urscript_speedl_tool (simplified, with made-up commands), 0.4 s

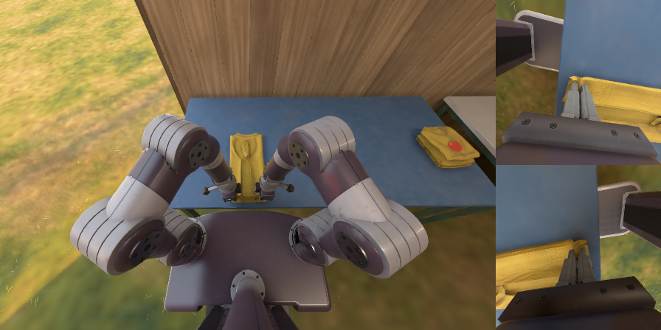R 66 721 254, -10 99 -1, 3 0 -100, 7. L -63 720 250, 11 99 1, -3 0 100, 6. Base. Head 0 60. Camera 749, 0 87 50, 100 0 0

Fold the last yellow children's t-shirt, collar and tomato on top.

right: speedl(in_tool([-0.010, -0.017, -0.084, 0.00, 0.00, 0.00]), a=5)
right: rq_move(238)
left: speedl(in_tool([-0.009, 0.019, -0.083, 0.00, 0.00, 0.00]), a=5)
left: rq_move(239)
set_base([0.000, 0.000, 0.000])
set_head([0.00, 0.00])
